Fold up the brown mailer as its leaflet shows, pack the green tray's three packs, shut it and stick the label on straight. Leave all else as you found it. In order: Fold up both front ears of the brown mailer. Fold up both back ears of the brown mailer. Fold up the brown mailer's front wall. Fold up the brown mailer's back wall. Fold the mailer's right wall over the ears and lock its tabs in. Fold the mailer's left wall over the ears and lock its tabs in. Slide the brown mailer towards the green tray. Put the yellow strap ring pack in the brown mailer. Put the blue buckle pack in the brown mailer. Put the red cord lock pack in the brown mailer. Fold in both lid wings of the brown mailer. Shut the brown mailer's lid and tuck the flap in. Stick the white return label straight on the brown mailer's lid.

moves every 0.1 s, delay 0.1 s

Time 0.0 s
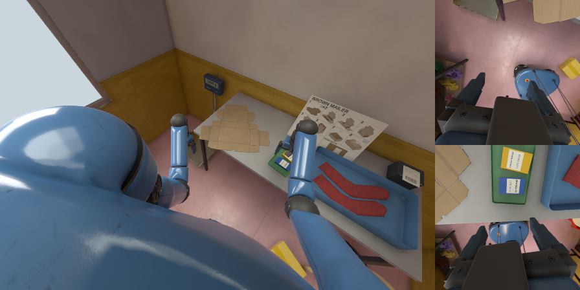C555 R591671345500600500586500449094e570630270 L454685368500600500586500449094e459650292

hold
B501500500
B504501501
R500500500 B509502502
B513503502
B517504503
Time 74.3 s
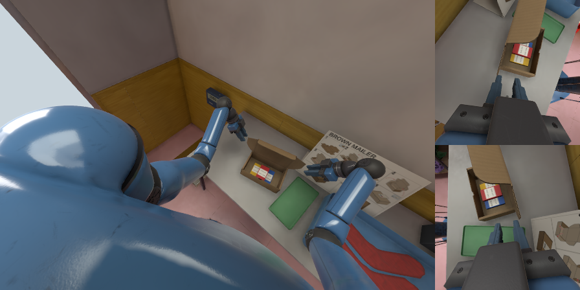C555 R613668325457584534560498580026e586639248 L539665373551582474453501412026e480636316

R502496515 L510501507501502500500
R499498507 L505500503
hold
R500500499 L500499499501500500500
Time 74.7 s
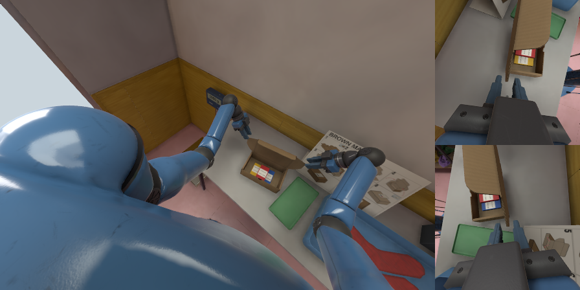C555 R614666332454583532553497585026e590634254 L545666376549583472446503416026e484632321

R501500499501500500500
R501500500 L500500500
hold
hold
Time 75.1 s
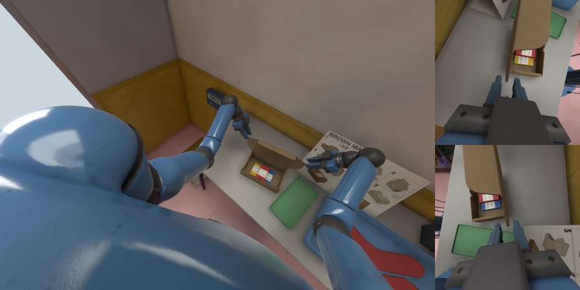C555 R615666333454583533553496585026e590634254 L545666376549583473446504416026e484632321

hold
R497507504498499501500 L505507498498502501500
R495514508497497502500 L511514496497504502500
R494516508 L513516495
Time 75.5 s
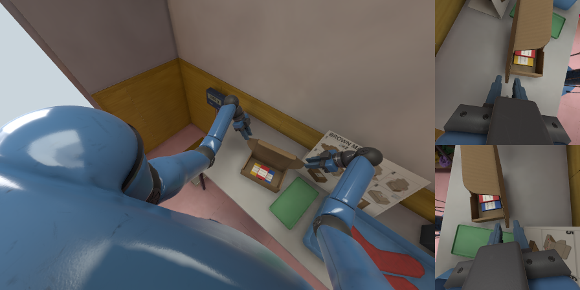C555 R614668334453583531552498585026e591633255 L546668376547583470445502417026e485631321

R493516506499499500492 L510516495500501500492
R493511503 L506511496500500500500
R495505501 L503505497
L501501498
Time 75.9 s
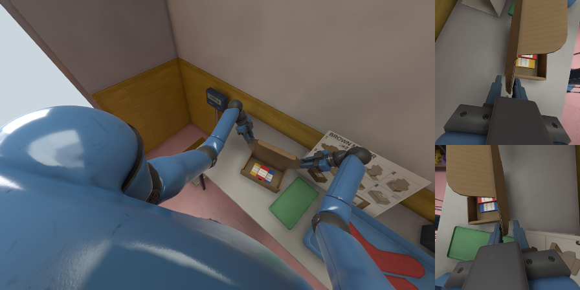C555 R611674336452583529551499586019e589632257 L550674374546583469443501418026e487631321

R499501500
hold
R500500500500500500482 L500500500500500500482
hold
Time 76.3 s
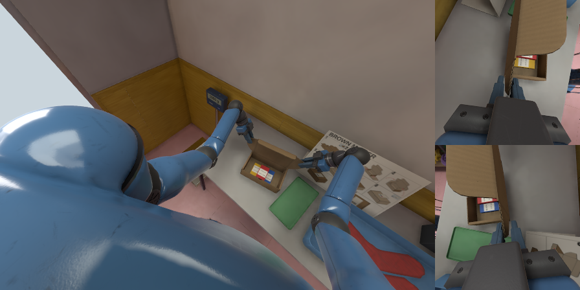C555 R611674336452583529551499586012e589633257 L550674374546583469443501418012e487631321

hold
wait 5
R500499499
hold
hold
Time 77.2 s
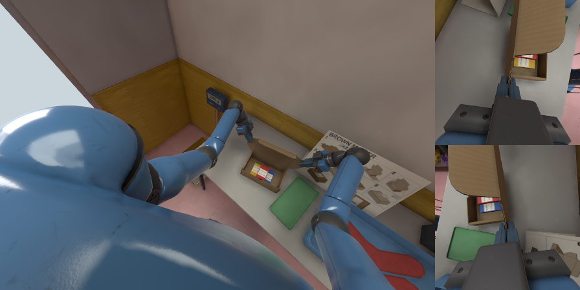C555 R611674336452583529551499586007e589633257 L550674374546583469443501418006e487631321

R498499497500509500500 L498500497500490500500
R496499495500519500500 L497500494500478500500
R493499493500526500500 L496500490500471500500
R491499492501532500500 L496500488500467499500
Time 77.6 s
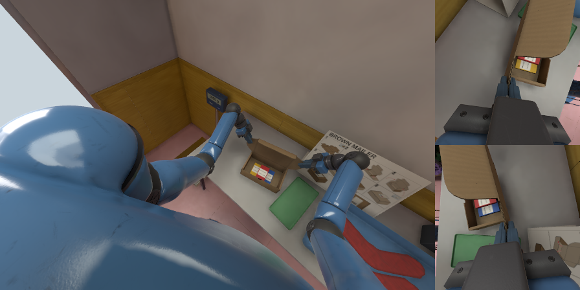C555 R610674335459583537566499575007e586637252 L549674372552583480462501407006e484636315

R489500493501536501500 L498500486500464499500
R487500494502538501500 L500500485500462499500
R485501494504539499500 L502502484502461497500
R483502494507538498500 L502503483504462495500
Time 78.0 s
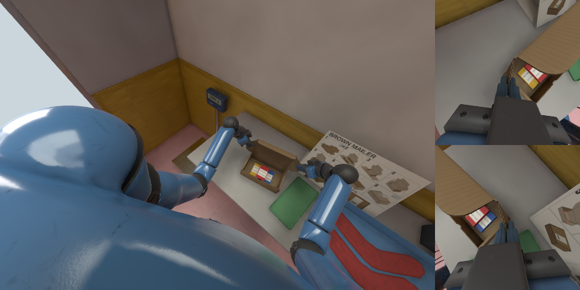C555 R606674331485582555596498529007e573648239 L548674367556582511517502401006e477647297

R482503495510537498500 L503504481506463493500
R482504495512536498500 L503506481507464491500
R483506496514534498500 L503508482508467489500
R485508496516531498500 L503509484509470487500
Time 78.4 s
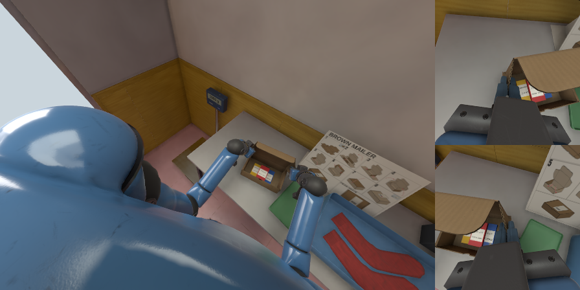C555 R599676329522573565596495473007e558653222 L549676360548573548567504426006e469653277

R486509495519525497500 L502511485511475485500
R487511494521519495500 L500513486513481484500
R490512492521510492500 L497515487515489485500
R493513491519503490500 L495516489517496488500
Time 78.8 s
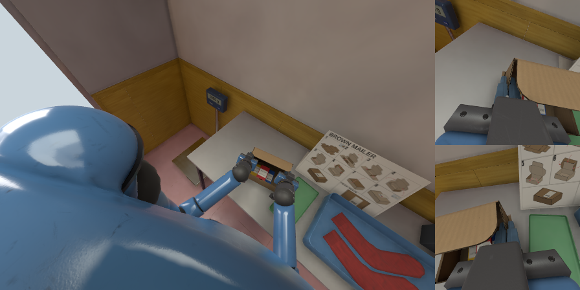C555 R593680326549551570581503441006e552654207 L549680353541551575589497454006e459654266

R494513492517500490500 L496516491516500490500
R495512494514500492500 L497515492514501491500
R496508497509500495500 L499511495509501495500
R499502500504500498500 L501506497504501498500
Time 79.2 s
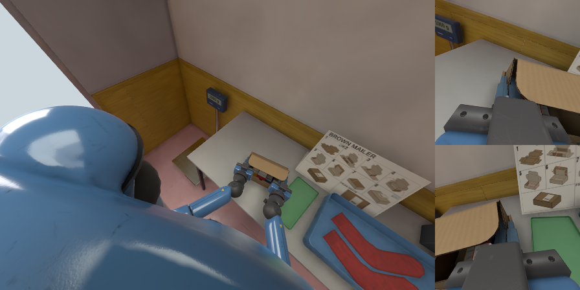C555 R590686323555527579581506442006e552653199 L547685350546526585588494454006e452654262

R501500501501500499500
hold
hold
L500501500499500501516
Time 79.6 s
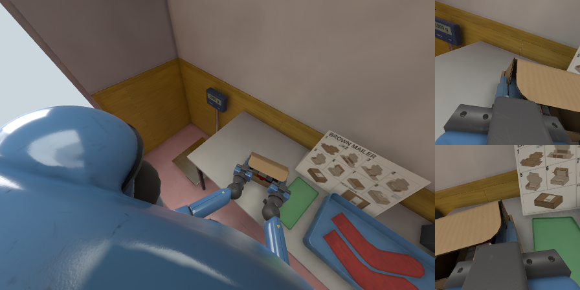C555 R590686323555524580582506443003e552653198 L547686349547524585588494453006e451653262

L499501501
L497501500
L496501498
L494502493
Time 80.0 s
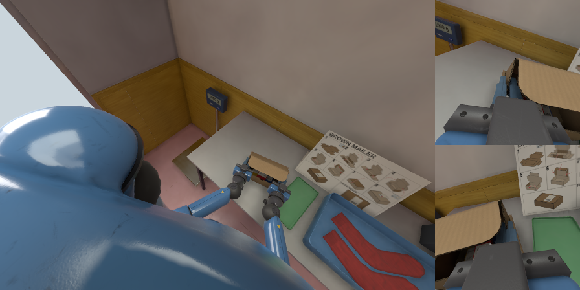C555 R590686323554524580582506443003e552653198 L546686349547525585588494453017e451653262

L492502487
L488502481
L484500481500500500478
L483491493497502500500
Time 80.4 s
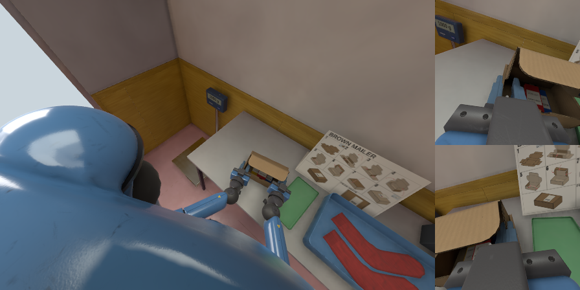C555 R590686323555525580581506442002e552653198 L542687343547525585588494453022e446653259

L483482507493503500500
L484478514492503501500
L491483512491504501500
L501489509489506501500
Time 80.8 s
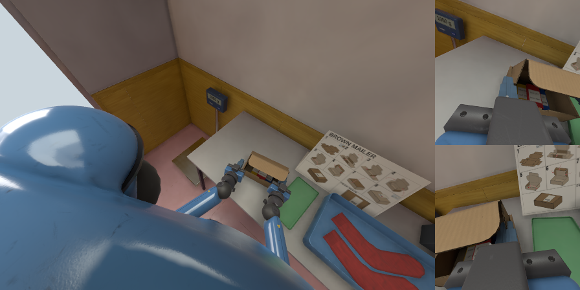C555 R590686323555525580581506442002e552653198 L535680345550534580586490450000e440651253

L506493508488506501500
L507493507488506501500
L506493506488506501500
L506493506488507501500
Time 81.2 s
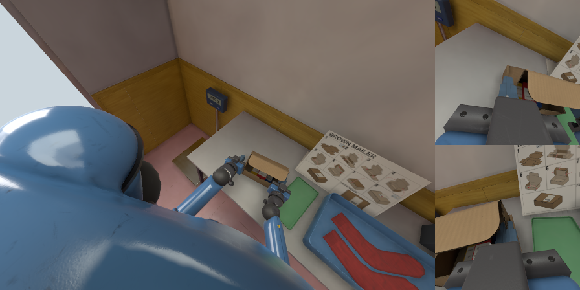C555 R590686323555525580581506442002e552653198 L537676349556548568582482445000e446652253

L509491509482509502500
L513487513474512502500
R500500500 L519486515470515502500
L531495517468516503500
